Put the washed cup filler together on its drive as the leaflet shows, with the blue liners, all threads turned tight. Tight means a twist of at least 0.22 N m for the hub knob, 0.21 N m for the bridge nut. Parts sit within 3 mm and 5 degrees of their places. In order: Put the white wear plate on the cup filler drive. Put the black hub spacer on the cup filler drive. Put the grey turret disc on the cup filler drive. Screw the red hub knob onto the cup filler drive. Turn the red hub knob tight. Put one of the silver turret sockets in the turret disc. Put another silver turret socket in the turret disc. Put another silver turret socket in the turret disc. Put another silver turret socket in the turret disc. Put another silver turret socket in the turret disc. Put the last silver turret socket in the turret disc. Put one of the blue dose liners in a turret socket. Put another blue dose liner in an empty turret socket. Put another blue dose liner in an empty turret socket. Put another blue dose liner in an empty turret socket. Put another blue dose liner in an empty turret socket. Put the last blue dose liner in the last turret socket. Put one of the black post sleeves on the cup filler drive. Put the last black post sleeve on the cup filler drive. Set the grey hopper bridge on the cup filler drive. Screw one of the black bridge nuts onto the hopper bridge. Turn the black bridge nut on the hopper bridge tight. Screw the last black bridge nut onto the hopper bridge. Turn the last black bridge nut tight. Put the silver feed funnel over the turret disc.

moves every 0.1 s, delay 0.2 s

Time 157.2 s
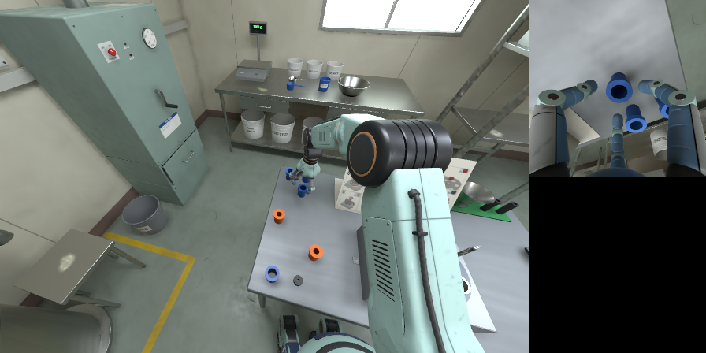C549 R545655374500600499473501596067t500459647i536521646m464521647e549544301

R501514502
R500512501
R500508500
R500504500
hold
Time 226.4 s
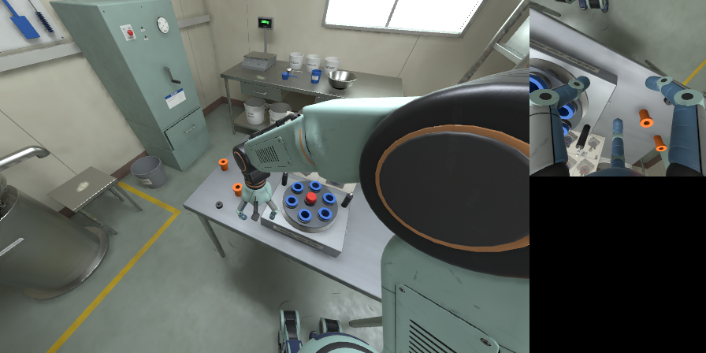C549 R495632328502600500413502550089t500447647i545526647m455527647e534518269

hold
hold
R506492499t500497500i503501500m497501500
R515485498
R530488496i502501500
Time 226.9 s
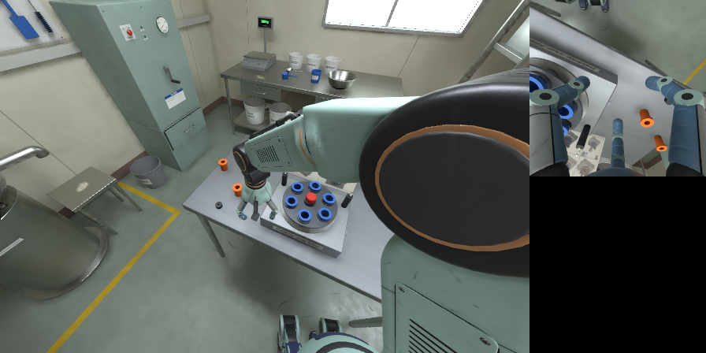C549 R495632329502600500413502550089t500447647i545526647m455527647e534518269

R544494495500499500500
R551501494
R553506493
R553508493499499500500
R553509494
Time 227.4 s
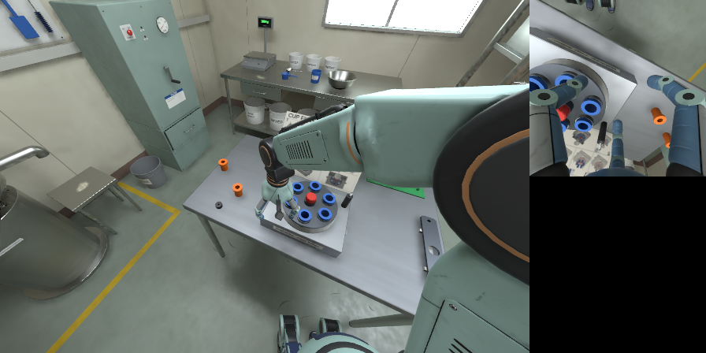C549 R513628327501600501413501549095t500444647i548527647m452527647e543513262

R553509494
R554509493
R553508493500499499500
R553509494
R553509494
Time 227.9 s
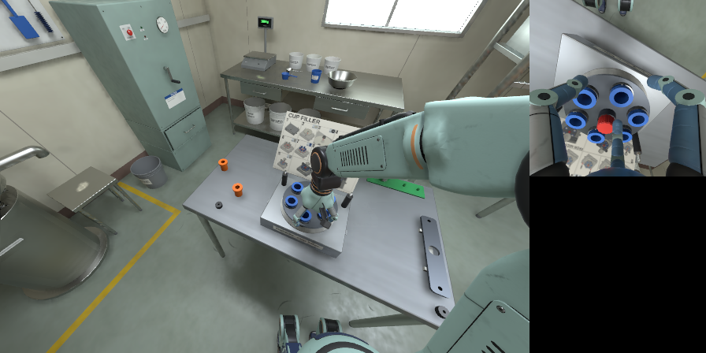C549 R542632323500600500412500548095t500444647i548527647m452527647e551511258

R553509494500499499500
R552509494
R553509494
R554509494
R554509494500499499500
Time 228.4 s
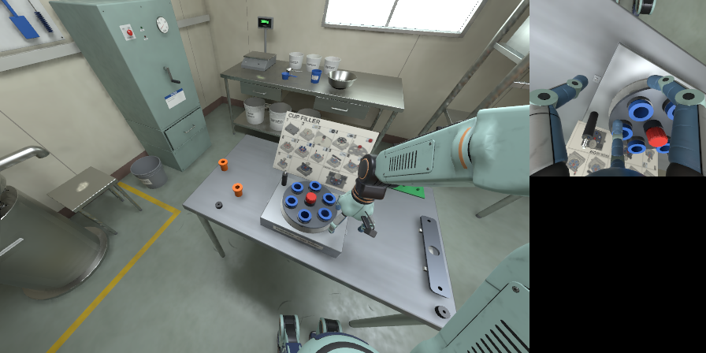C549 R574637319500600500411500546095t500444647i548527647m452527647e559512260

R554509495
R554509495
R553509495
R554509494499499499500
R555509494
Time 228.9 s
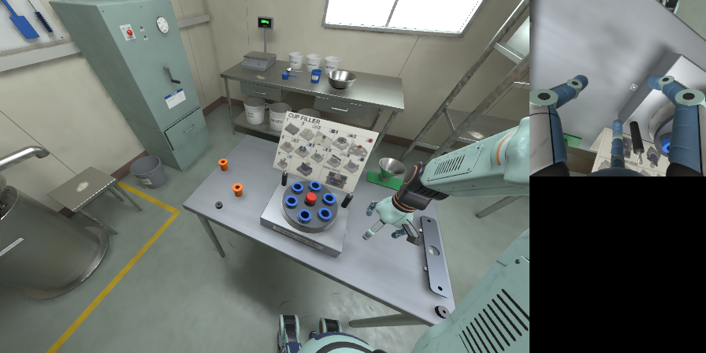C549 R603642315500600500411500546095t500444647i548527647m452527647e570516265

R554509495
R554510495500499499500
R553511495
R552515495
R551519495
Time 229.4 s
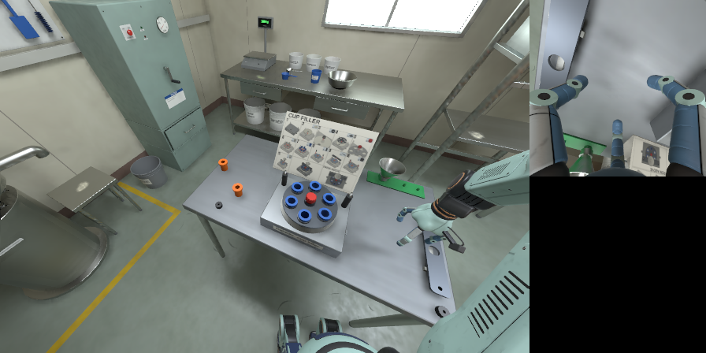C549 R629647312500600500410500544095t500444647i548527647m452527647e583522269

R546524495500499500500
R540527496
R529525498
R517519499
R507511500
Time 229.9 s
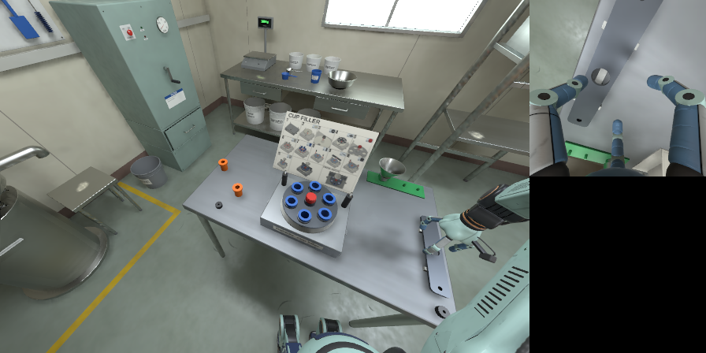C549 R654658308499600499410499543095t500444647i548527647m452527647e601535273

R502504500
hold
hold
hold
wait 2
R499500501
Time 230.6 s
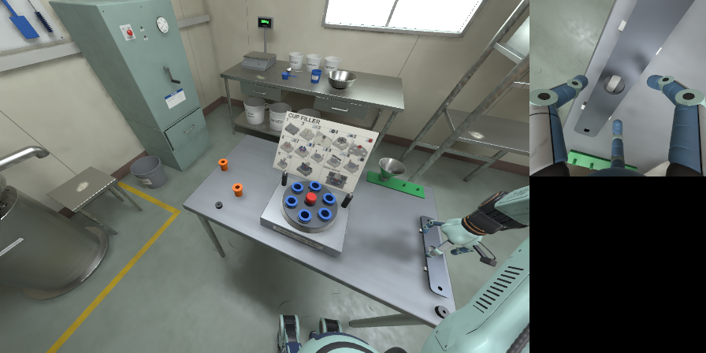C549 R659663308500600500410500543095t500444647i548527647m452527647e605539275

hold
R500500500
hold
R500501500
R499505499
R498510498
R497514497
R498516498
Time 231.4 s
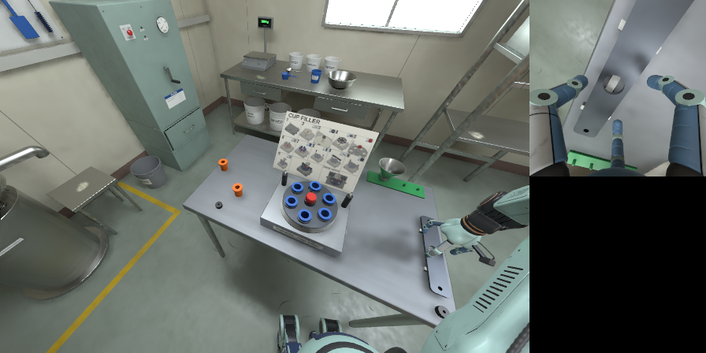C549 R659664308500600500410500543095t500444647i548527647m452527647e605540275

R499514499
R500510500
R500505500
hold
hold
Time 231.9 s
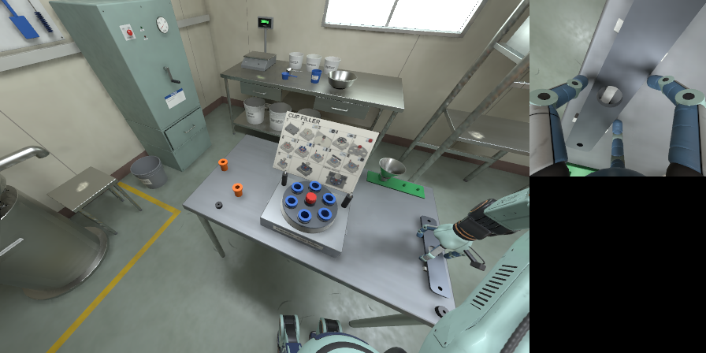C549 R658671307500600500410500543095t500444647i548527647m452527647e607543276

R500500500500501500500
hold
hold
Rt500506500i495497500m505498500
Rt500512500i490494500m510494500
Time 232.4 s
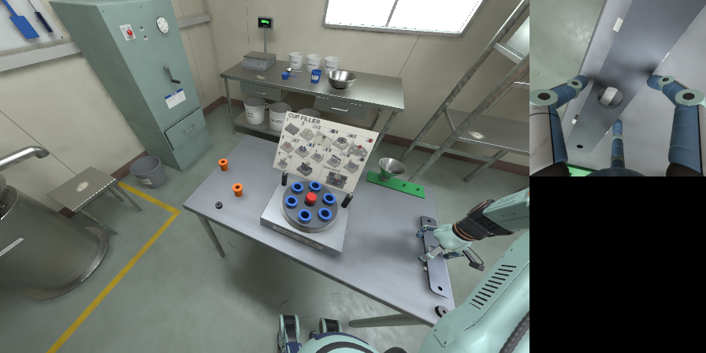C549 R658671307500600500410500544095t500444647i548527647m452527647e608543277

Rt500511500i490494500m510494500
Rt500511500i490494500m510494500
Rt500500499m507496500
Rt500510497i489493497m511492497
Rt500521494i478486492m522485492
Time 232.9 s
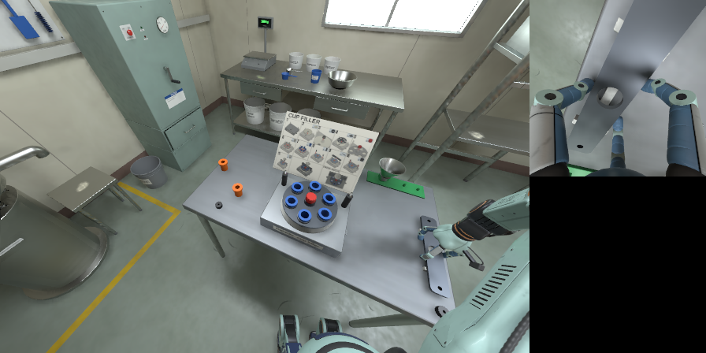C549 R658671307500600500410500544073t500454647i537522647m462523647e608543277

Rt500531491i472482487m528481487
R500498500i479482490m522481490
R499492501500499500500t500536489i485479492m515479492
R497486502500497500500t500533491i483482491m516482491
R490480508500493500500
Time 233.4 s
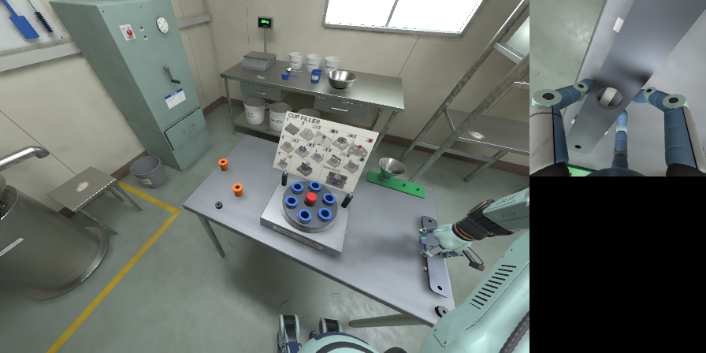C549 R658671307500600500410500544051t500454646i519520642m480520642e607543277

R480475515500489500500
R471473523500486500500i489481492m511481492
R465475528500484500500i492481493
R463477529500483500500
R462477529500483500500t500532491i493480493m509481493
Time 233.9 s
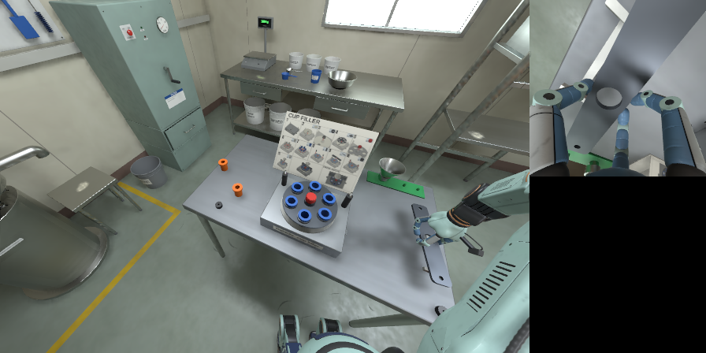C549 R648660315500600500404500526047t500454646i514520642m485519642e599536277

R462476530500483500500
R463476530500483500500
R462476529500483500500i493480493m508481493
R461477527500483501500
R459476525500483501500i493479492m507480493
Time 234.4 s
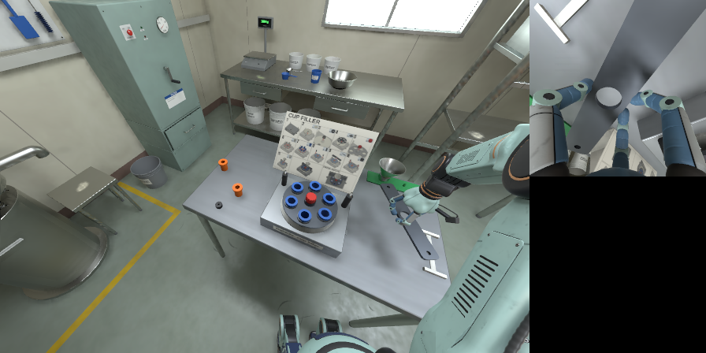C549 R626646333501600500400501491047t500454647i514519642m485519642e583528279

R458476523500483500500
R457475520500483500500
R457476517500483501500
R456477515500483501500
R455477513500483501500t500534490i494479493m507480493
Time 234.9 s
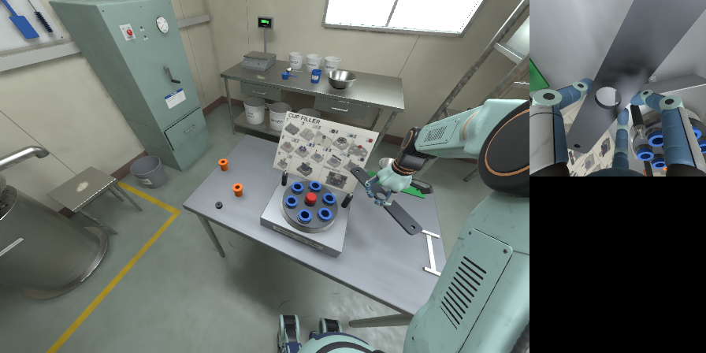C549 R605635344501600499407501463047t500453647i514519642m485519642e573525278

R454476512501483500500
R454476511501483500500
R453478511500483501500
R452481511500483501500i495479493m506479493
R452491512500484500500
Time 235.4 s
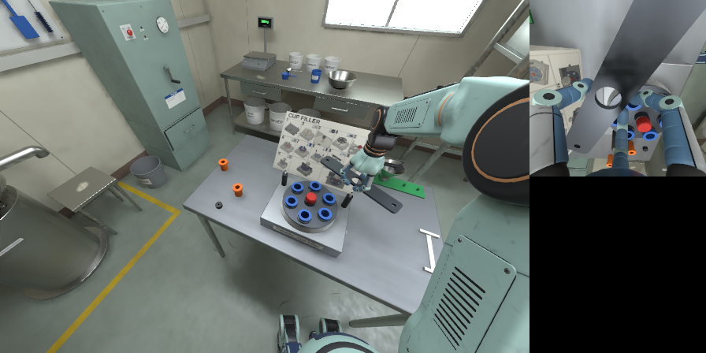C549 R577621352501600500426501433047t500453647i514519642m485518642e561520275

R453503513500484500500
R460518513500484501500i496478494m505479494
R469527511500485501500
R480527508500488501500
R489520505500492500500
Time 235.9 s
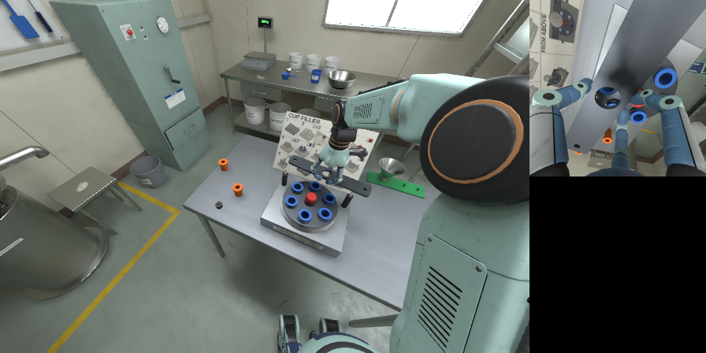C549 R556624358501600500447500415047t500453647i515518642m485518642e555522278

R496510502501496500500
R499503500
hold
Ri497478494m504479494
hold
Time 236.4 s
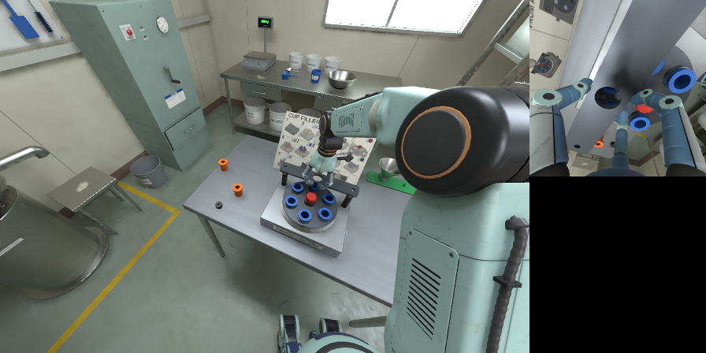C549 R552632360501600500456500410047t500453647i515518642m485518642e553526283

R500500499501500500500
R500501498502499500500m503478494
R501501498502499499500
R501501499502499499500
R500503500i498477494
R500505500
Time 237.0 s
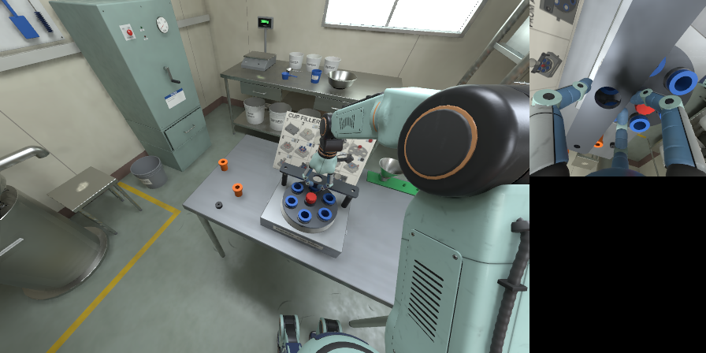C549 R552633359501600502457503410047t500453647i515518642m484518642e553525282

R500506500m502478495
R500506500i488484491m512485492
R500508500
R500510499
R500509500
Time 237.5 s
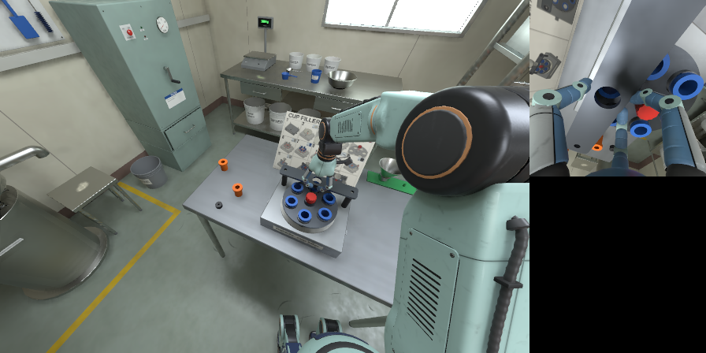C549 R552635359501600503458503410047t500453647i515518642m485518642e553526283

R500506500
Rt500533491i490483493m509484493
hold
hold
R500500499t500517497i495493497m505493497
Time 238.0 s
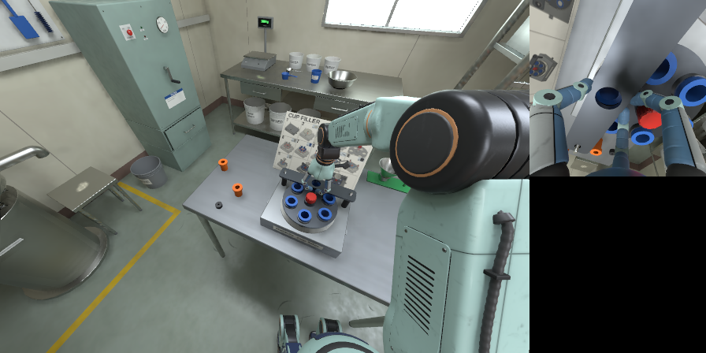C549 R552640359501600503457503410046t500454647i514519642m486519642e552527285

R500499499t500501500i499500500m501500500
Rt500498500i502501500m498501500
R500497499t500496500i504501501m496501501
R500493500t500491500i518507503m482507503
R499488500t500485500i529509504m472509504
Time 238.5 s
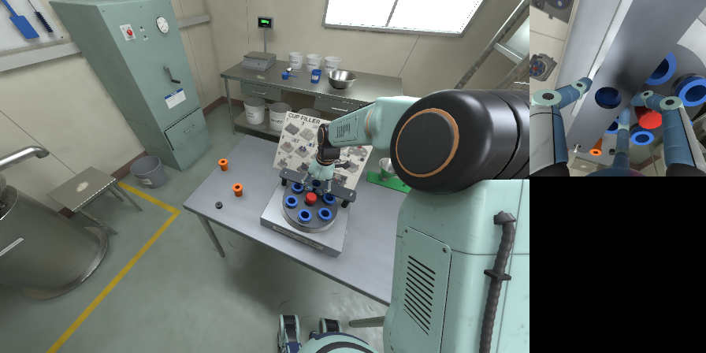C549 R552639359501600503458503410051t500450647i515521642m485521642e553527285

R492481498t500491499i525506503m475506503
R482477496t500500499i516502501m484502501
R466484492499499500500t500508499i507500500m492500500
R453494489t500507500
R447502488i502500500
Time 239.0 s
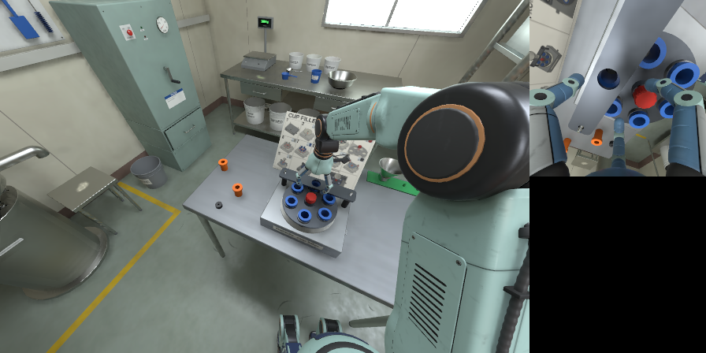C549 R546631358501600503458504409092t500441646i543527646m457527646e551524281

R446506488
R447508489499499501500
R446509490
R445509492
R445509495
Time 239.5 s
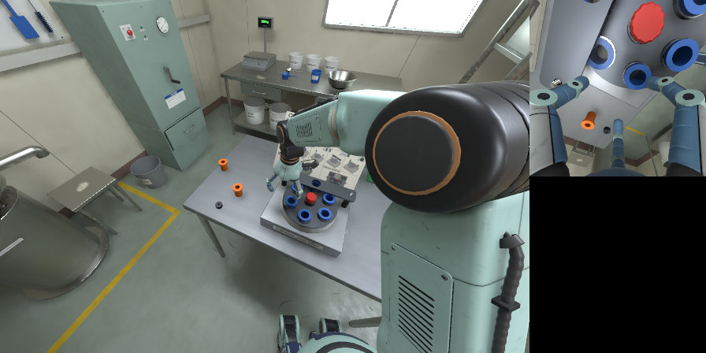C549 R518633352501600502459502409090t500446646i545527646m454527646e541523280

R446510498
R446510502499499501500
R446510506
R446510509500499501500
R447513511
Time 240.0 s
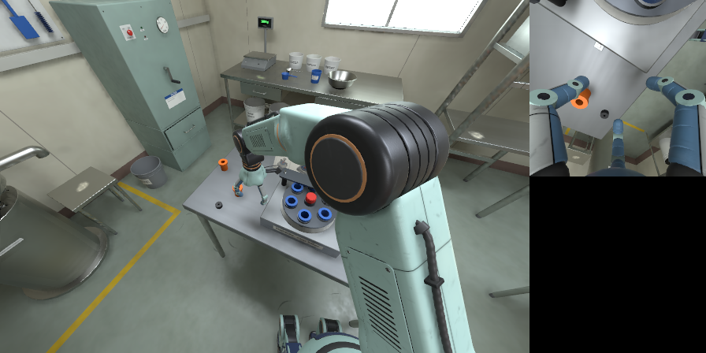C549 R488638351501600501460501408091t500446646i546527646m454527646e528530284

R448517511500499501500
R452523511
R456530510
R463536507500499501500
R470538504
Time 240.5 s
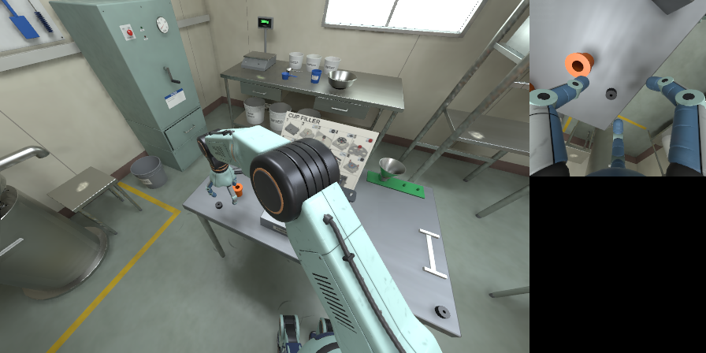C549 R458649357501600500461500408091t500446646i546527646m454527646e508553293

R479533502
R488524502
R495512501
hold
hold
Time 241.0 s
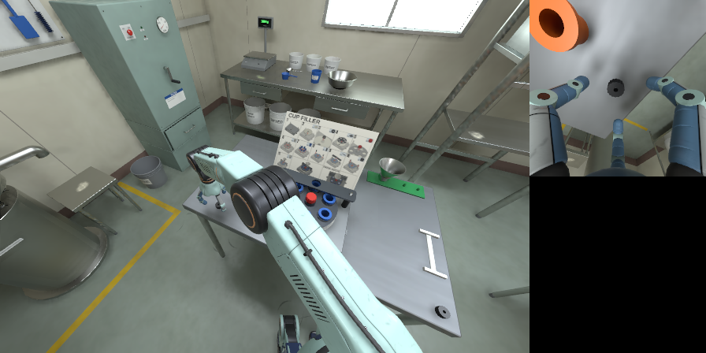C549 R448664358501600500462500408091t500446646i546527646m454527646e500568296

R500500500
R500501500t500506500i495496500m505496500
R500505501t500512500i489493500m510493500
R500510502t500512500m510493500
R499514502t500512500i490494500m510494500
R499515502t500501500i499499500m501499500
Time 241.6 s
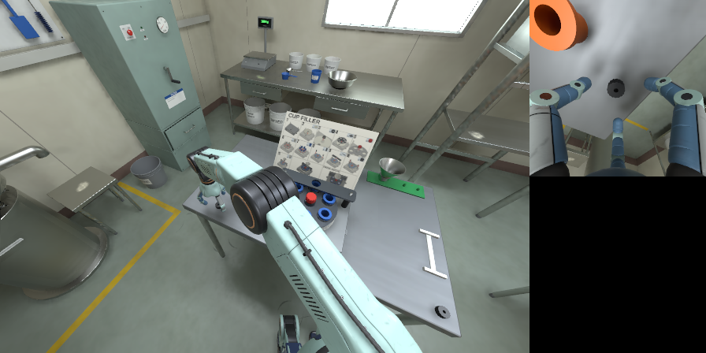C549 R448665358500600500462500408080t500452646i541524646m459524646e500568296

R500513501t500507499i490494498m510495498
R500509501t500505500i496498500m504498500
R500505500t500504501
Rt500504500i495497500m504497500
Rt500514496i482490494m518490494
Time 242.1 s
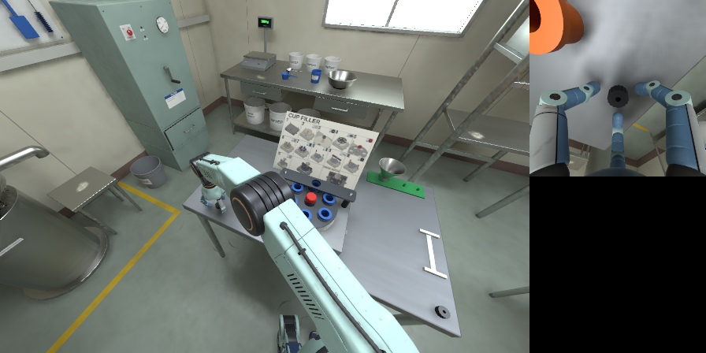C549 R448672359500600500462500408053t500464646i529517645m470517645e499573298

Rt500506499i495497499m505497499
Rt500503501i499500502m501500502
Rt500507502i496497503m504498503
Rt500509501i493496502m507496502
Rt500501500i499499500m502499500
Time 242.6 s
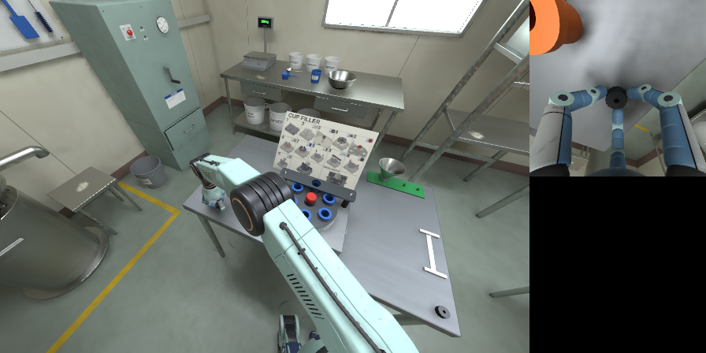C549 R448672359500600500462500408036t500473646i522513646m477513646e499573298

Rt500504498i494497497m506496497
Rt500508496i489494494m511493494
R500499500t500511495i487493493m513492493
R501493500i488493494
R502486501500499500500m512493494
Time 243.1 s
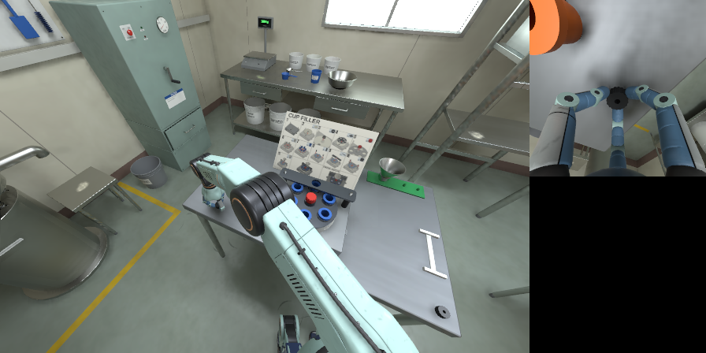C549 R448672359500600500462500408026t500478646i518510646m481511646e499573298

R509479502500498500500t500509496
R518473504500498500500
R529469507500497500500
R537469509500496500500
R541472510499496500500
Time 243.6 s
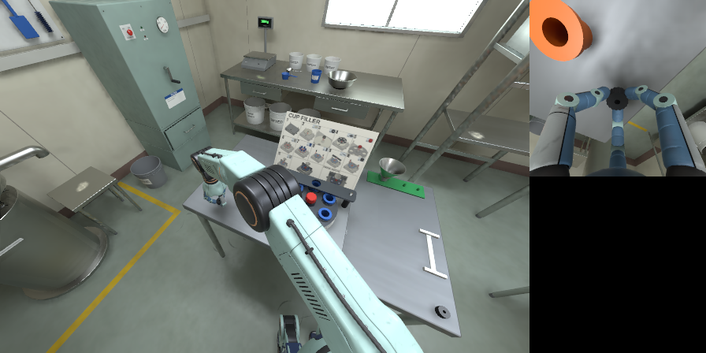C549 R452664360500600501464501407026t500479646i517510646m482511646e502566297

R543474511499497499500
R544475511500497499500
R545475511500496499500
R545476511500496500500
R544476511499496500500
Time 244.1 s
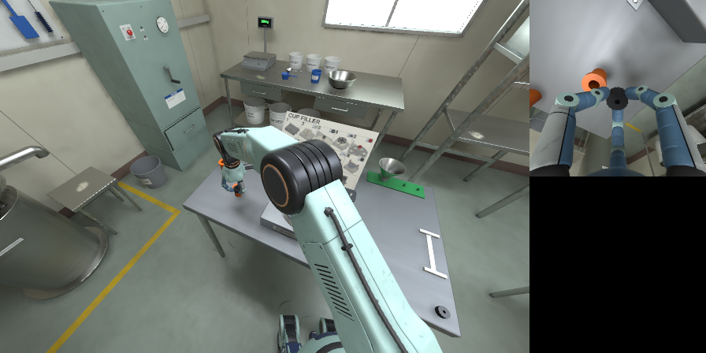C549 R474649365500600500470500405026t500479646i517510646m482511646e516551296

R544476511499496499500
R544477511500497499500
R545478511500497500500
R544480512500496500500
R544484512500496499500
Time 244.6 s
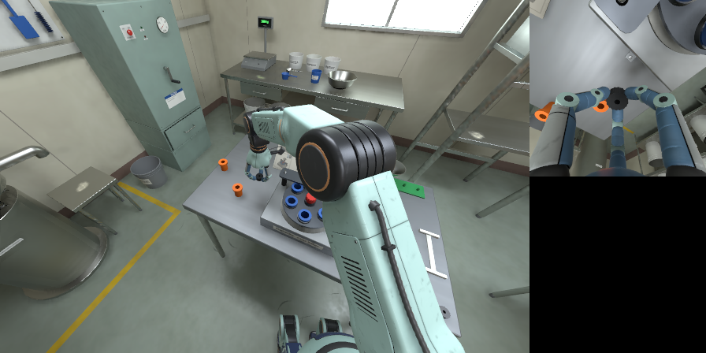C549 R498635371500600500477500403026t500479646i517510646m482511646e529541295

R541491510500497499500
R532497508500498500500
R522501506500498500500
R511502503500499499500
R504501501
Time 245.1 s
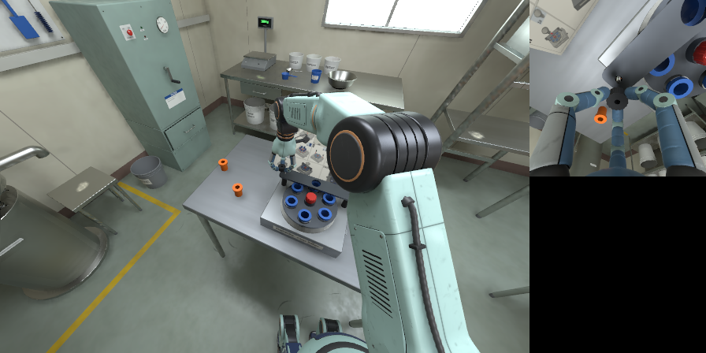C549 R520629377500600500483500401026t500479646i517510646m482511646e539539295

hold
hold
R499503500
R499505499501500501500i490493495m512492494
R500506499
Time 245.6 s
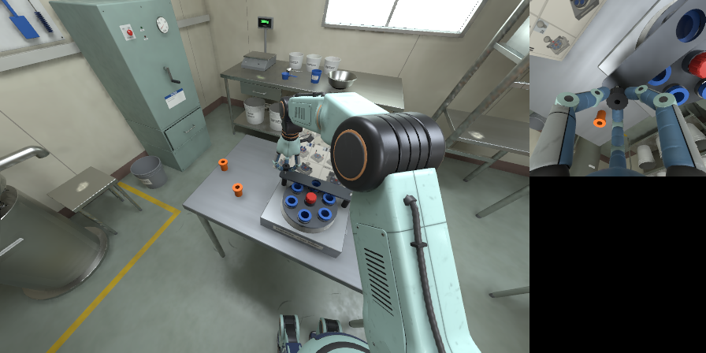C549 R523630378500600500484500401026t500479646i517510646m482511646e540539296

R501505500
R500507500
R500507500
R500507500
R500506500
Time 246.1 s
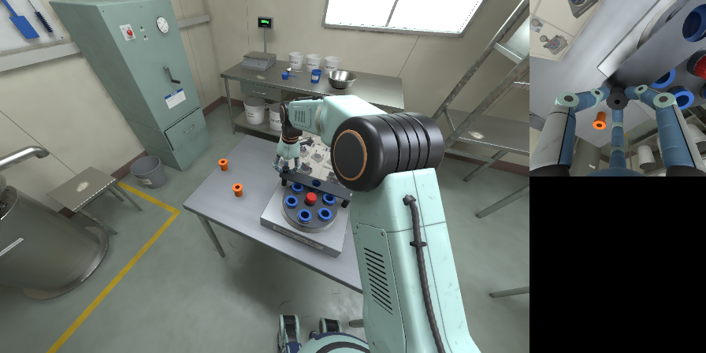C549 R523633377500600501484501401026t500479646i518510646m482511646e540539296

hold
hold
R499502501
R499502501499504499500
R499502501499522499500
R499502501500542500500
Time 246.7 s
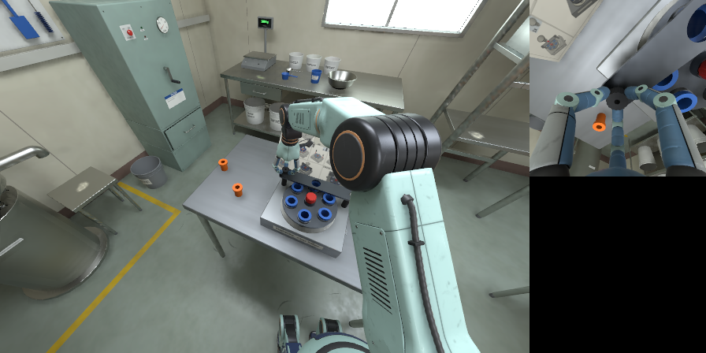C548 R523634378499600501484501401026t500479646i518510646m482510646e540540297

R500502500500553500500
R500502500500555500500
R500502500500555500500i488495494m510491494
R500502500500555501500
R500502500500555501500
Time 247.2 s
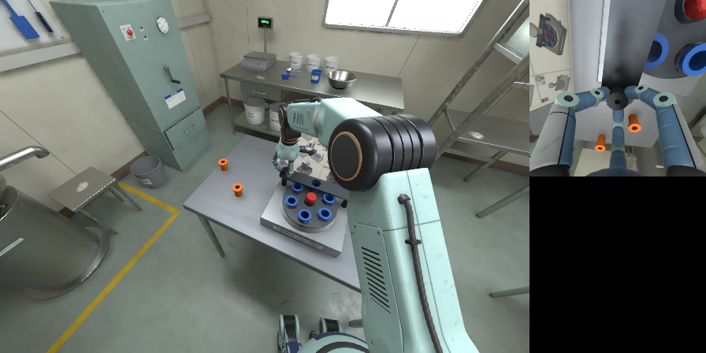C549 R523634378501600500416501445026t500479646i518509646m482511646e540540297

R500501500500555500500
R500501500500555500500
R500502500500555500500
R500501500500555501500
R500501500500555501500
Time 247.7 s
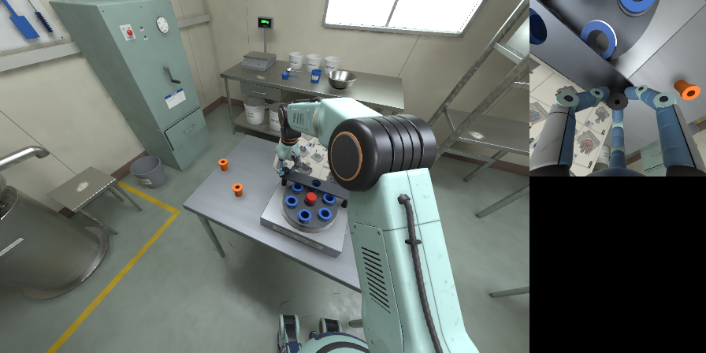C549 R523634378500600500405500533026t500479646i518510645m482511645e540540297

R500501500500555500500
R500501500500555500500
R500501500500554501500
R500501500500554501500i490494495m511491494
R500501500500555500500
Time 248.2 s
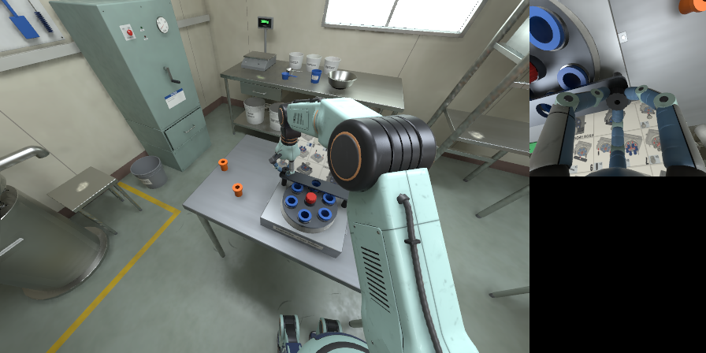C549 R523634378500600500478500598026t500479646i517510645m481511645e540541297

R500501499500554500500
R500501499500554500500
R500501500500554500500
R499501500501554500500
R499501499501554500500
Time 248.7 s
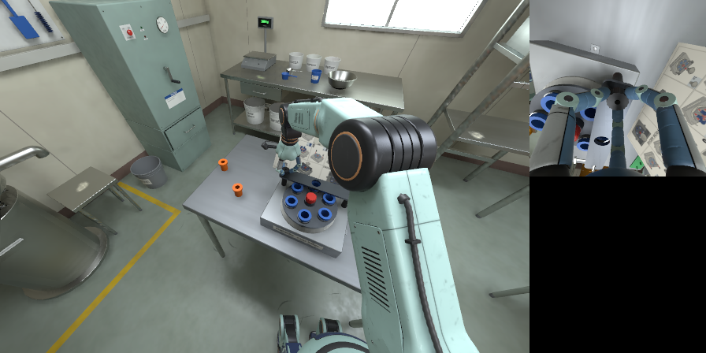C549 R523634378500600500572500570026t500479645i518510645m482511645e540541297

R499501499500554500500
R499501500500554500500
R499501500500554500500
R499501500501555500500
R499501500501554500500
